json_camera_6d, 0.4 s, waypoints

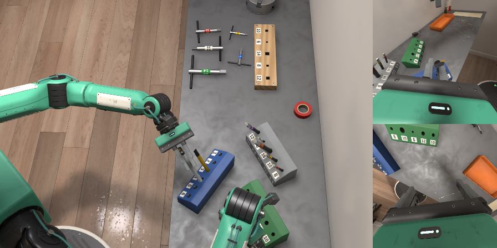R 140 301 1385, 4 54 84, 66 62 -42, 110. L 12 124 1582, 49 87 -8, -87 50 5, 11. Camera 1573, -4 -54 -84
{"right": {"position": [0.140, 0.301, 1.385], "rotation": [0.748, -0.575, 0.331, 0.662, 0.618, -0.424], "gripper": 0.110}, "left": {"position": [0.012, 0.124, 1.582], "rotation": [-0.080, -0.045, -0.996, -0.866, 0.498, 0.047], "gripper": 0.011}}

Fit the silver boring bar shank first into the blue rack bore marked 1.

{"right": {"position": [0.140, 0.300, 1.385], "rotation": [0.748, -0.576, 0.330, 0.662, 0.618, -0.424], "gripper": 0.110}, "left": {"position": [0.060, 0.066, 1.614], "rotation": [-0.080, -0.045, -0.996, -0.863, 0.502, 0.047], "gripper": 0.000}}
